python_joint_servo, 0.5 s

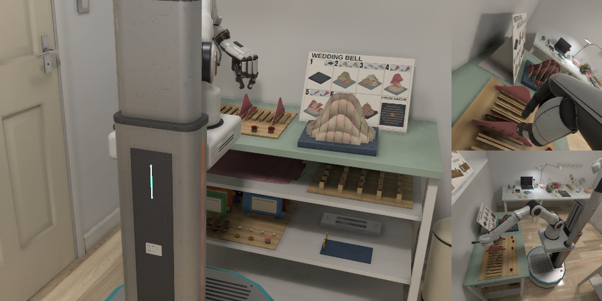R joints -17 45 77 -68 98 98, 683 29 900, -1 -9 -100, -13 -99 9, 2, tips 21 50 177, 23 84 178, 9 62 105, -14 57 94, -30 56 84. Torso joints 513. Base. Camera -1278 -541 1372, 89 29 -35, 32 -95 2
arm.servo_j([-0.291, 0.778, 1.338, -1.191, 1.703, 1.715])
arm.gripper.move(0.002)
arm.move_thumb(0.021, 0.050, 0.177)
arm.move_index(0.023, 0.084, 0.178)
arm.move_middle(0.009, 0.062, 0.105)
arm.move_ring(-0.014, 0.057, 0.094)
arm.move_little(-0.030, 0.056, 0.084)
torso.move(0.513)
base.move(0.000, 0.000, 0.000)

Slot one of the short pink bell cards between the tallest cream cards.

arm.servo_j([-0.288, 0.774, 1.342, -1.187, 1.694, 1.717])
